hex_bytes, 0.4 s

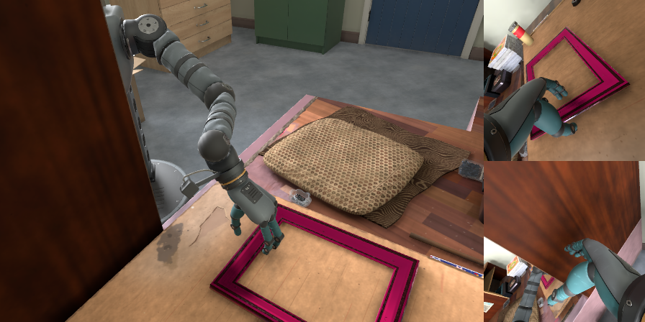R -369 235 624, 93 36 3, -1 11 -99, 96, tips 15 -12 123, 21 106 124, 4 106 125, -13 107 122, -28 104 102. L -4 574 491, -5 100 4, -83 -6 55, 61, tips 15 -9 125, 24 -85 126, 6 -85 125, -10 -40 66, -22 -39 59. Camera 667, -3 60 80, 100 5 0

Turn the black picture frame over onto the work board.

8008008008008008000008008008008008008008008008008008008008008008007FF7FA8A98008008005C1800800800800800800800800800800800800800800800
